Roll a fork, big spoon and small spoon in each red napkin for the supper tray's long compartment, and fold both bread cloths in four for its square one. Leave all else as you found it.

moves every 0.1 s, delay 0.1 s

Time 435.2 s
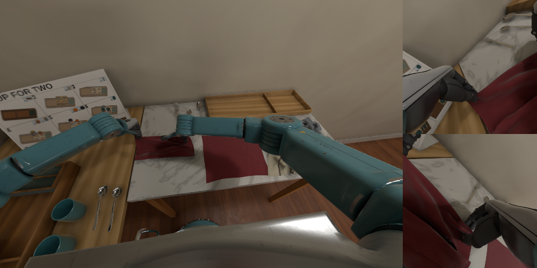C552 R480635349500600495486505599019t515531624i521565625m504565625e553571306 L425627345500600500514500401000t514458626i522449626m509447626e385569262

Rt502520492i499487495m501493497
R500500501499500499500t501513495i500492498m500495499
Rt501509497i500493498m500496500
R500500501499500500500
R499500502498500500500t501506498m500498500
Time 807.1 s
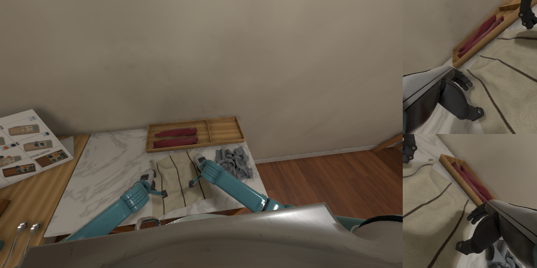C552 R498666322500600501466499594058t515511624i521583625m504583625e566610256 L443666302500600501529501404058t515490624i521417625m504417625e403601223

R499509500 L501508500
R500507500 L500507500
R500505500 L500505500
R500503500 L500504500
R500502500
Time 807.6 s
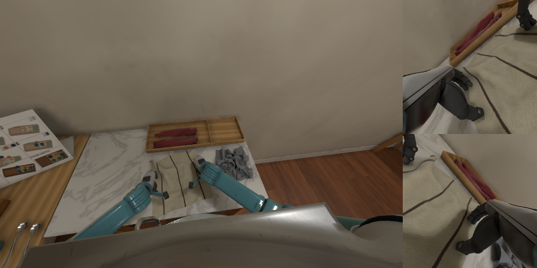C552 R498670322499600501466498594058t515511624i521583625m504583625e565610255 L443670302500600501529501404058t515490624i521417625m504417625e405602223

R500502500 L500501500
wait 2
Rt500502500i500498500m500498500 Lt500499500i500501500
Rt501508500i499495500 L500501500t500492500i500505500m500502500
Rt501520498i499487499m500494500 Lt501481498i500512499m501506499
Rt502531494i499480497m500490499 Lt502470494i499519497m501510498
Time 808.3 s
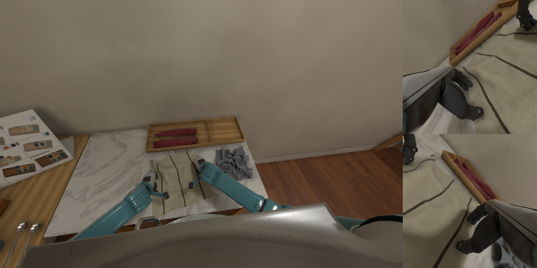C552 R497670322499600501466499594052t515514624i521580625m504581625e564610256 L443670302500600501529501404053t515486624i521420625m504418625e405602223

Rm500489498 Lt502475494i499517497m500511498
Rt501510498i500492499m500491499 Lt501489498i500509499m500508499
Rt500499501 Lt500501501i500502500m500505500
Rt499491503i500504502m500500501 Lt499508503i500496502m500500501
Rt499484503i501510502m500506501 Lt499516504i500490503m500495502
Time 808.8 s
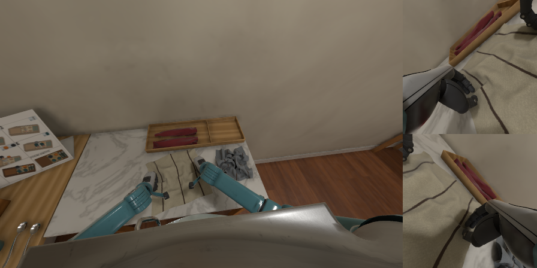C552 R497670322499600501466498594013t517538621i520562623m505569624e564610255 L443670302500600501529501404014t517463621i521437623m504431623e405602223

Rt499480503i501514502m500509501 Lt499520503i501486502m500492501
Rt499484502i501512501 Lt499516502i501489501m500493501
Li501491500
Rt500494501 Lt500506500i500496500
Lt500505500i500499500
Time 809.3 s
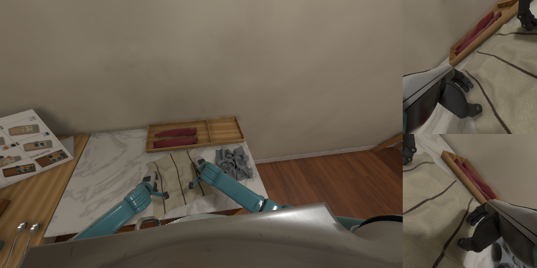C552 R497670322499600501466498594045t515517624i522578625m504578625e564610255 L443670302500600501529501404045t515482624i521421625m504423625e405602223

Rt500499500i500498500m500499500 Lt500502500i500503500m500501500
L500500500501499500500t500499500i500501500m499500500
Rt500505500 Lt500492500i500504500m500502500
Rt501510499i499496499m500499500 Lt501485498i499507499m500503499
Rt501515498i499492499m500497500 Lt501479496i499512498m500506499
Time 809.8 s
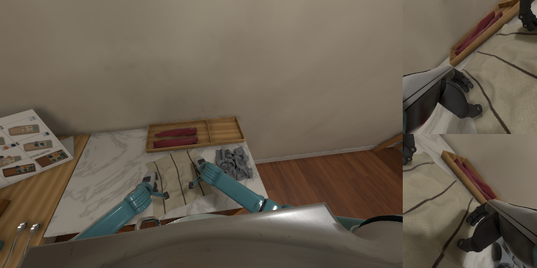C552 R497670322499600501466499594044t515517624i521576625m504577625e564610256 L443670302500600502530502405041t515480624i521424625m504424625e405602222

Rt502522495i499487498m500493499 Lt502481496i500512498m500508499
Rt501518496i500488498m500492499 Lt499509502i501498501m500501501
Rt500509498i500493499 Lm500498501
Rt500501501i500498500m500496500 Lt499513503i500495501m500498501
Rt499495502i500502501m500499500
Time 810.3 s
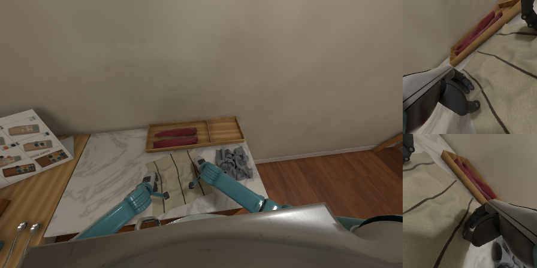C552 R498670322499600501466498594010t517540620i521562623m505568624e564610255 L443670302500600502530502405032t515475624i521429625m504428625e406602222

R500500500501500500500t499489503i500505501m500501501 Lt500499500i500502500m500502500
Rt499487503i501507502 L500501500t500495500i500502500m500501500
Rt499491502i501504501m500500501 Lt500498500i500501500m500502500
Ri500501501 Lt500496500i500502500
Rt500499500i500498500m500498500 L500501500501500501500t501488497i500508498m500505499
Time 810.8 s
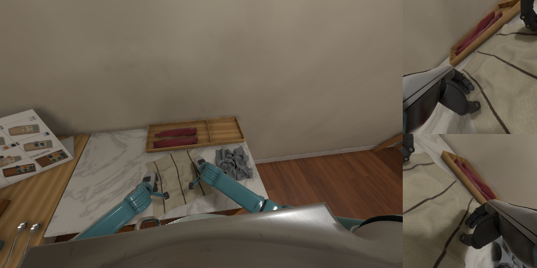C552 R497670322499600502466498594026t515528624i521568625m505568625e565610255 L443670302500600502530502405030t515475624i521430625m504430625e406602223

Rt500504500m499500500 Lt502477493i499514496m500508497
Rt501510498i500495498m500498499 Lt503470488i499519493m500511496
Rt501516496i499492498m500496499 Lt502480492i499513496m500508498
Lt499518506i501491504m500496503
Rt500506499 Lt499522506i501489504
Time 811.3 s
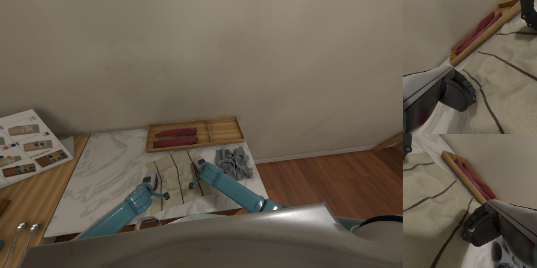C552 R498670322499600502466498594009t516539622i521561624m504565624e565610255 L443670302499600503530503405000t516455619i520442622m504441622e406603222

Rt499487503i501506502m500502501 Lt499524506i501489504
Rt499485504i501507502 Lt499510502i500497501
hold
Li500502499
Lt500501500
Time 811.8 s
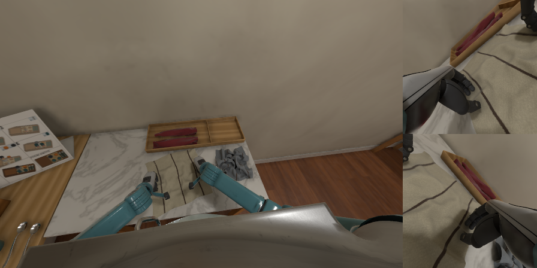C552 R497670322499600502466498594022t515529624i521566625m504566625e565610255 L443670302499600503530503405026t515475625i521433626m504434625e406603222

Rt500497500 L499502500
R500499500 L498500501t500500499
R501497501t500496500i500501500m500501500 L498498501m500499500
R501495503t500498500 L498495502t500499500
R500494503t500498500i500503500m500503500 L498494502t500501500i500497500m500497500
hold
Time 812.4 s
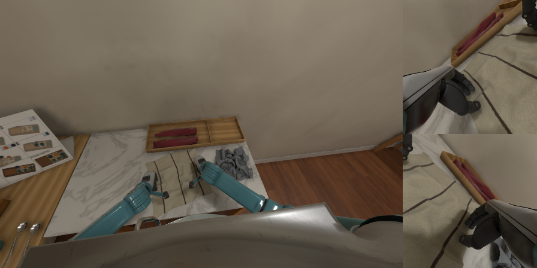C552 R498669322499600502466498594026t515525624i521567625m504567625e565610255 L443669303499600503530503405026t515475624i521434625m504433625e405602222

R500498501t500498500i500503500m500503500 L499499501t500502500i500497500m500497500
Rt500497500i500504500m500504500 Lt500503500i500496500m500497500
Ri500503500m500503500 L500499500499500500500i500497500
Rt500495500i500504500m500504500 Lt500505500i500495500m500496500
Rt501497500i500502500m500502500 Lt500502500i500498500m500498500
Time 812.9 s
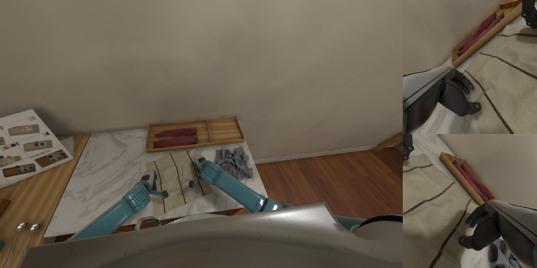C552 R498668323499600502466498594035t515522624i521572625m504572625e565610256 L442668303499600502530502405034t515478624i521428625m504429625e405602223

Rt501495500i500505500m500505500 Lt500505500i500495500m500495500
R500499500499500500500t500498500i500502500m500502500 Lt500502500i500498500m500498500
Rt500494500i500506500m500506500 Lt500506500i500495500m500494500
Rt500497500i500502500m500502500 L500499501t500502500i500499500m500498500
Rt500494500i500506500m500506500 L500499501500500499500t500507500i500494500m500494500
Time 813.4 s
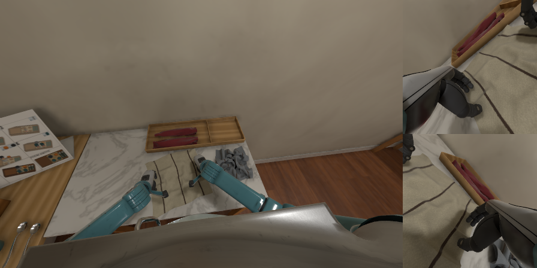C552 R498668323499600501466498594047t515516624i521578625m504578625e565610256 L442668303499600502530502405046t515483624i521423625m504423626e405602223

Rt500498500i500502500m500502500 Lt500502500i500498500m500498500
Rt500495500i500505500m500505500 Lt500506500i500494500m500495500
hold
hold
hold
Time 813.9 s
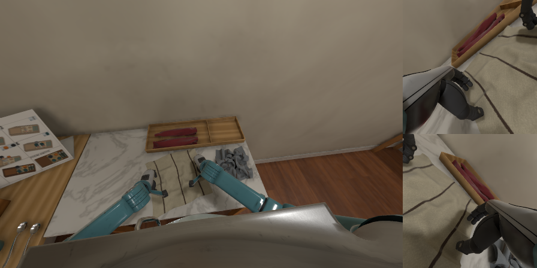C552 R498668323499600501466498594058t515510624i521583625m504584625e565610256 L442668303500600502530502405059t515490624i521416625m504417626e404602223

hold
R499501502500499500500 L500501499
R498502503 L500502498499499500500
R497503504500499500500 L501503498499498500500
R497503504500499500500 L501504498500497500500
R498503503 L500504498
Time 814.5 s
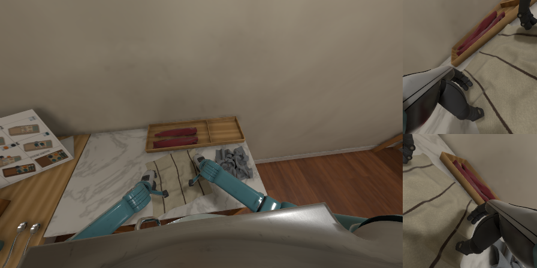C552 R497669324499600501465499594059t515510624i521584625m504584625e564610257 L443669302500600501531501405059t515490624i521416625m504417626e405602223

R499503501 L500504499
R500503501 L500504500
R500504501 L500503500
R500503500 L500502500
R500502500 L500503500m500499500
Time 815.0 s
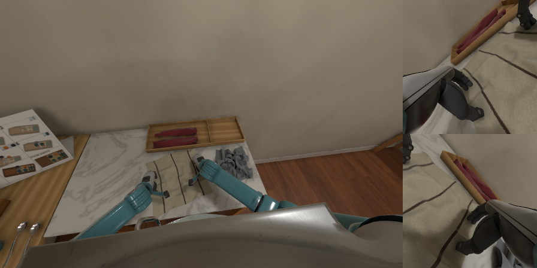C552 R496670325499600501464499593059t515510624i521584625m504584625e563610258 L443670302500600501533501405059t514490624i521416625m504417625e406603222

Lt501500500
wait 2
Rt501502500i500499500m500498500 Lt501496500i500502500m500501500
Lt501490500i499506500m500503500
Lt502485499i499509499m500505499
Ri500499500 Lt501485499i500509499m500505499
Rt501502501 Lt501491500m500505500
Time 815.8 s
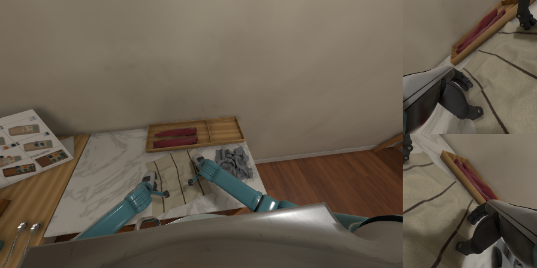C552 R496670325499600501464499593058t515510624i521583625m504582625e563609258 L443670302500600501533501405050t515485624i521421625m504419625e406603223

Rt501503501 Lm500504500
Rt501505500i500498500m500499500 Lt500499500i500500501
Rt501514499i500492500m500496500 Lt500504500i500497500m500499500
Rt502523497i499486499m500493499 L499503500t500508501i500494501m500496501
Rt501523496i499485498m500491499 Lt500509501i500494501m500495501
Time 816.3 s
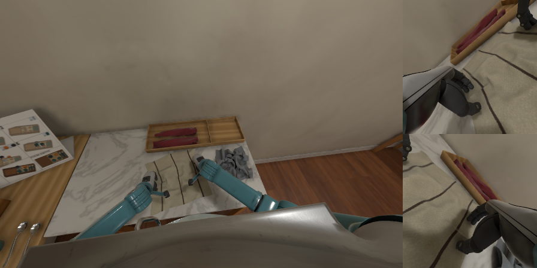C552 R496670325499600501464499593052t515514624i521580625m504581625e563609258 L443670302500600501533501405038t515478624i521426625m504424625e406603223

Rt501513497i500491498m500492499 Lt500510501
Rt500503500m500494500 Lt500509500i500498500m500497500
Rt499496502i500500501 Lt500508500
Rt499495502i500501501 Lt500507500
Rt499496501m500498500
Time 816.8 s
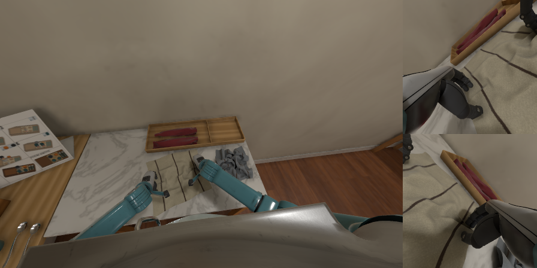C552 R496671325499600501464498593021t516533622i521566624m504570624e563610258 L443670302500600501533501405052t515487624i521420626m504419625e406603223

Rt499496501 Lt501504500m501499500
Rt500496501i500502501m500500501 Lt501496500i500502500m500501500
Rt500491501i500506501m500504501 Lt501485499i500509499m500504500
Rt500487502i500510501m500508501 Lt502474496i499516498m500508499
Rt500487501i500510500m500509500 Lt502470494i499518496m500510498
Rt500488501i500507500m500507500 Lt501483497i500511498m500509499
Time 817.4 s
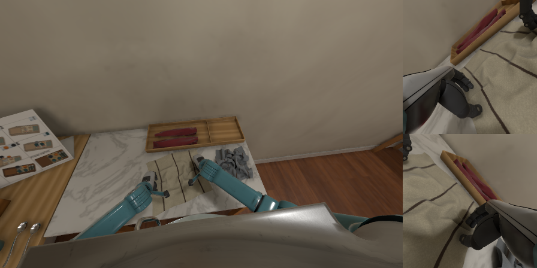C552 R496670325499600501464498593032t515525624i521572625m504572625e563610258 L443670302500600501533501405038t515478623i521428625m504423625e406603223

Rt500490500 Lt500497500i500503500m500506500
Rt500491500i500501500m500501500 Lt499505503
Lt499507502i500498501m500502501
Lt499506502i500498501
Lm500501501
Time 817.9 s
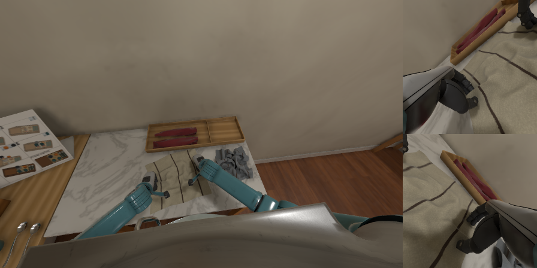C552 R496670325499600501464499593051t515513624i521579625m504579625e563610258 L443671302500600502533502405015t516465622i521438623m504432624e406603222

Rt500501500i500499500 Lt500504501i500497501m500500501
Rt501513499i500493499m500496499 Lt500509501i500493501m500496501
Rt501525497i500485498m500492499 Lt500514502i500489501m500492501
Rt502532493i500481496m500490498 Lt500514502i501488501m500491501
R500502500t499495501i500505501m500502501 Lt500513502i501490501m500492501
Rt499483503 Lt500512501i500495501m500494501
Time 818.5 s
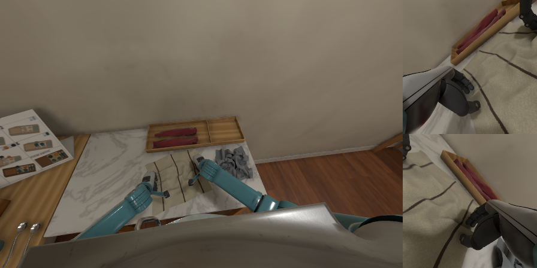C552 R496671325499600501464499593015t516537620i521563623m504571624e563610258 L443670302500600502533502405036t515476624i521425625m504426625e406603222

Rt499480504m500508502 Lt500511500i500499500m500495500
Rt500489501i500506500m500505501 Lt500510500
Rt500492501i500502500m500501500 Lm500498500
R500500500t500493501 L500500500
Lm500500501
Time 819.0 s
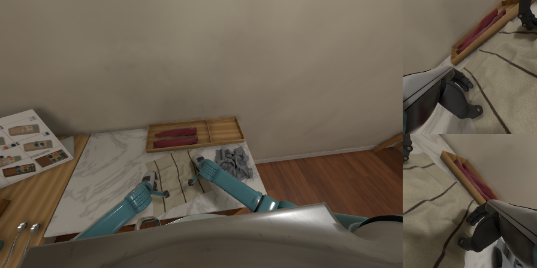C552 R496670325499600501464498593044t515518624i521577625m504578625e563610258 L443670302500600501533501405049t515485624i521423625m504421625e406603222

Rt500496500i500499500m500499500 Lt500501500m500501500
Rt500498500 Lt500496500
Rt500499500 Lt500495500m500502500
Ri500501500m500501500 Lt500498500i500498500m500499500
R500501500 L500501500t500499500
R501502500t500502500i500499500m500499500 L499502499t500498500i499500500m500501500
Rt500505500i500497500 Lt500495500i500504500m500502500
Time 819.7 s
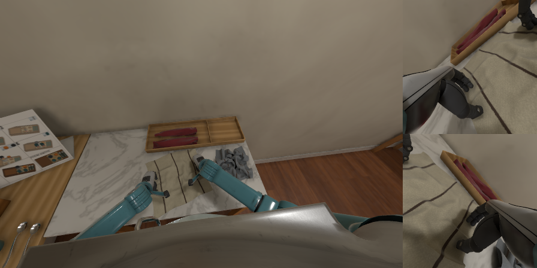C552 R496670325499600501464499593049t515513625i521577625m504578625e563610258 L443670302500600501533501405050t515486624i521421625m504421625e406603222

Rt501514498i500491499m500495499 Lt500490499i500508499m500504499
R500502501t502523495i500486497m500492498 Lt501485498i500510499m500505499
Rt501520496 Lt501490498i500506499
Rt500508499i500495500m500495500 Lt500496500m500504500
Rt499498501
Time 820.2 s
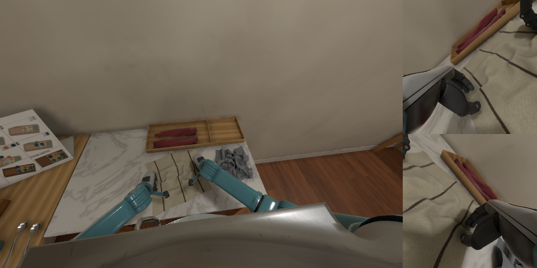C552 R497671325500600501464499593019t516533621i521564623m504570624e563610258 L443670302500600501533501405030t516474623i521431624m504426624e406603222

Rt499494502i500501501m500498501 Lt499502501i500500501
Ri500501501 Lt499503501i500499501
Rt500494502i500505501m500502501 L500501500t499505501i500497501m500499501
Rt500490502i500508501m500506501 Lt499508501i500494501m500497501
Rt500489502i500509501m500507501 Lt499509501i500493501m500496501
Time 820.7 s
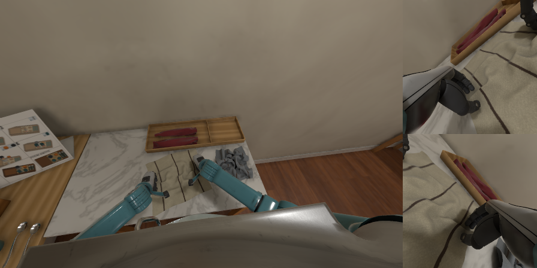C552 R496671325499600501464498593022t515530623i521565625m504568625e563610258 L442670302500600502533501405029t516474624i521431625m504428625e406603222

Rt500490501m500505500 Lt500508501i500494500m500496500
Rt500492500i500503500 Lt500507500m500497500
Rt500493500 Lt500506500i500497499m500498500
Lt500506500i501500500
Li500501500m500500501
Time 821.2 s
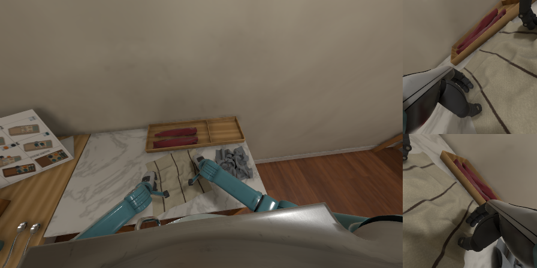C552 R496670325499600501464499593041t515519624i521574625m504575625e563609258 L442670302500600501533501405043t515482624i521423625m504424625e406603222

Lm500500501
Rt500502500i500498500m500499500 Lt500501500
Rt501514498i500491498m500496499 Lt501489499i500506499m500503499
Rt502524495i500485497m500492498 Lt502477496i500513498m500507498
Rt502527493i499484496m500491498 Lt503468492i499519496m500510497
Rt501515496i500491498m500493499 Lt502478494i499513497m500509498
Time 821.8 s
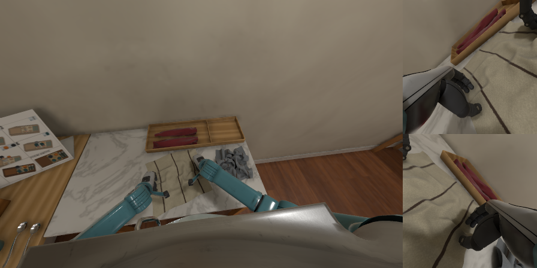C552 R496671325499600501464499593025t516529623i521566624m504571624e563610258 L442670302500600501533501405033t515476623i521430624m504427625e406603222

Rt500501500i500498500m500496500 Lt500494499i500505499m500505500
Rt499495503i500502502m500499501 Lt499504502i500499501
Rt499490504i500506502m500502501 Lt499511504i501494502m500498501
Rt499486504i500510502m500506501 Lt498517505i500489503m500494502
Rt499485503i500511502m500506501 Lt499518504i501488502m500493502
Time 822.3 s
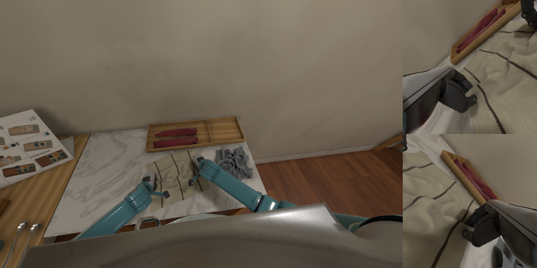C552 R496671325499600501464499593010t516538621i521560624m504564624e563610258 L442671302500600501533501405009t516461620i521440623m504435624e406603222

Rt499488502m500505501 Lm500493501
Rt499490501 Lt500509501i500495501m500495501
Rt500493501 Lt500507500i500499500
Rt500494501 Lm500500501
Lt500505501
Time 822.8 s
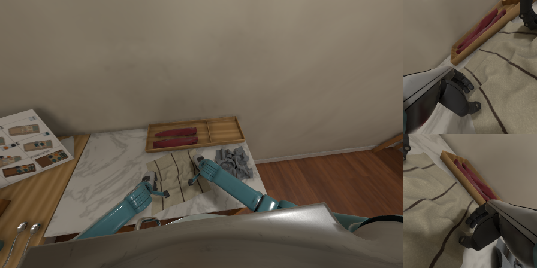C552 R496670325499600501464499593034t515522624i521571625m504571625e563610258 L442670302500600502533501405036t515478624i521428625m504427625e406603222

Lm500501500
Rt501503500i500498500 Lt500500501
Rt501512498i500493499m500497500 Lt501489498i500506499m500504499
Rt502519495i500489497m500495498 Lt502478495i499513498m500508498
Rt502519495i500489497m500494498 Lt502473492i499517496m500510497
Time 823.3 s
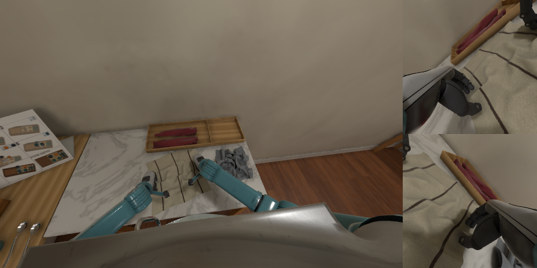C552 R496670325499600501464499593026t515527624i521567625m504569625e563609258 L442670302500600501533501405031t515476624i521431625m504430625e406603222

Rt501508498i500495499m500496499 Lt501483495i499511497
Rt499498501i500501501m500499501 Lt500498500i500503500m500504500
Rt499494502m500500501 Lt499506503i500498501m500501501
Rt499494502i500503501 Lt499507504i501497502
Rt499496502 Lt499506503m500500501
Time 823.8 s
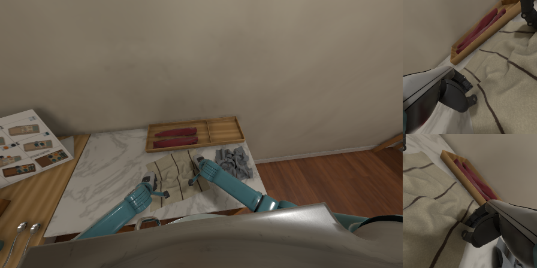C552 R496671325499600501464499593013t516535622i521561624m504565624e563610258 L442671302500600501533501405006t516461621i520442623m504438624e406603222

Rt500497502m500500501 Lt499514503i501490502m500492502
Rt500497501i500501501 Lt499515502i500488502m500491502
Lt499516501i500489501m500492501
Lt500512500i500496500m500495500
R500500500 L500500500t500509500
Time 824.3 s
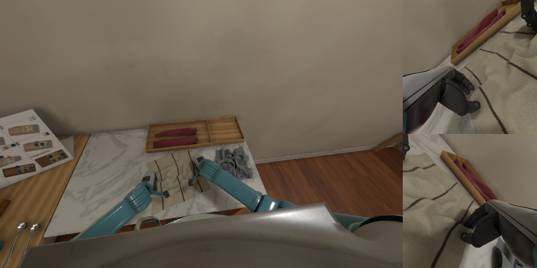C552 R496670325499600501464498593017t515532623i521563625m504565625e563610258 L442670302500600502533501405032t515477624i521429626m504430625e406603222

Lm500498500
Lt500501501i500501500
Lt500496500m500501500
Lt500494500
Lt501494500
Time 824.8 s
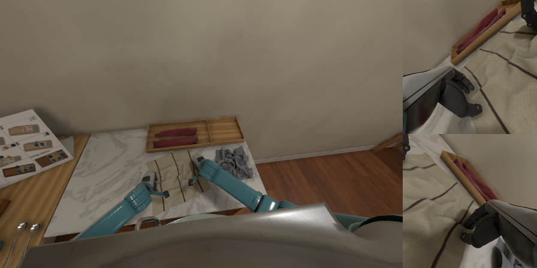C552 R496670325499600501464499593018t515531624i521563625m504565625e563610258 L443670302500600501533501405037t515481624i521430625m504428625e406603222

Lt501495500m500501500
Rt500499501
Lt500498500
hold
Rm500499500
hold
Lt500501500i500499500m500499500
R500501501499500500500 L499501501499500500500
R500501501498500499500t500498500i500501500 L499502501498500500500t500502500
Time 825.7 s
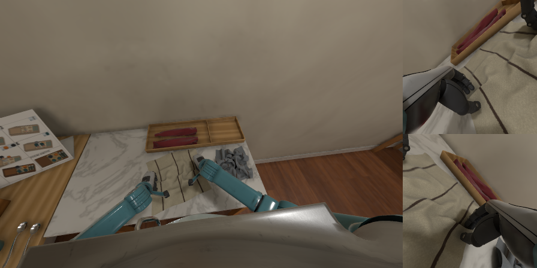C552 R496670325499600501464499593018t515531624i521563625m504564625e563610258 L443670302500600501533501405031t515475624i521430625m504429625e406603222

Ri500502500m500501500
Lt499500500
Rt500498500 Lt500494499i500503500m500501500
L499502501t501487497i500507498m500503499
Ri501501500 Lt501483496i499510498m500505499
